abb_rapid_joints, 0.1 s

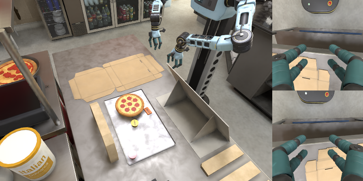R joints 32 44 -60 112 -126 80 145, 388 -124 58, 2 20 -98, -1 98 20, 47, tips 19 -32 131, 19 31 131, -19 31 131, -19 -31 131. L joints 58 49 -90 112 65 -65 -24, 386 123 58, 2 -20 -98, 0 98 -20, 46, tips 19 31 131, 19 -31 131, -19 -31 131, -19 31 131. Torso joints 840. Base. Camera 1046 867 811, -30 -61 -73, -90 44 0
T_ROB_R: MoveAbsJ [31.6,44.0,-59.5,111.7,-126.1,79.8,145.4], vmax, fine, tool0;
T_ROB_R: g_MoveTo 47.0;
T_ROB_R: Set_thumb [18.6,-31.8,131.1];
T_ROB_R: Set_index [18.6,31.4,131.2];
T_ROB_R: Set_middle [-18.6,31.0,131.2];
T_ROB_R: Set_ring [-18.6,-31.4,131.2];
T_ROB_L: MoveAbsJ [58.0,49.1,-90.1,112.1,64.6,-65.0,-24.4], vmax, fine, tool0;
T_ROB_L: g_MoveTo 46.1;
T_ROB_L: Set_thumb [18.6,31.1,131.1];
T_ROB_L: Set_index [18.6,-31.2,131.2];
T_ROB_L: Set_middle [-18.6,-30.8,131.3];
T_ROB_L: Set_ring [-18.6,31.2,131.3];
Set_torso [840.1];
Set_base [0.0,0.0,0.0];

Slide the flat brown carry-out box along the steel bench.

T_ROB_R: MoveAbsJ [31.7,45.1,-57.8,110.4,-121.6,78.7,142.3], vmax, fine, tool0;
T_ROB_R: g_MoveTo 47.2;
T_ROB_R: Set_thumb [18.6,-31.9,131.2];
T_ROB_R: Set_index [18.6,31.5,130.4];
T_ROB_R: Set_middle [-18.6,31.6,130.3];
T_ROB_R: Set_ring [-18.6,-31.4,130.4];
T_ROB_L: MoveAbsJ [57.9,50.9,-88.9,111.3,68.7,-62.8,-28.5], vmax, fine, tool0;
T_ROB_L: g_MoveTo 45.8;
T_ROB_L: Set_thumb [18.6,31.2,131.7];
T_ROB_L: Set_index [18.6,-31.0,131.4];
T_ROB_L: Set_middle [-18.6,-31.0,131.4];
T_ROB_L: Set_ring [-18.6,30.9,131.4];
Set_base [-0.1,0.0,0.0];
